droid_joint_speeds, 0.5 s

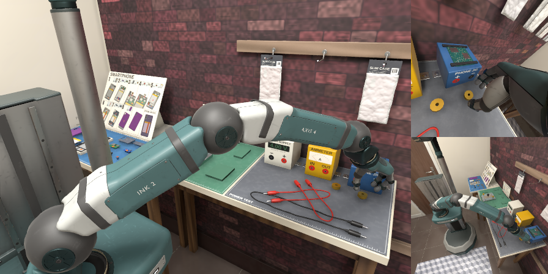R joints -55 56 54 31 24, 480 655 51, -15 20 -97, 80 59 0, 39, tips 15 20 124, 24 74 126, 6 74 125. Torso joints 475. Base. Camera 493 -136 533, -54 73 -42, 81 58 -4

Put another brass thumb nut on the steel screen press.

[-0.02, 0.10, -0.03, -0.06, 0.01, 0.59, 0.000, 0.000, 0.000, 0.000, 0.000, 0.000, 0.000, 0.000, 0.000, 0.000, 0.000, 0.000, 0.000]
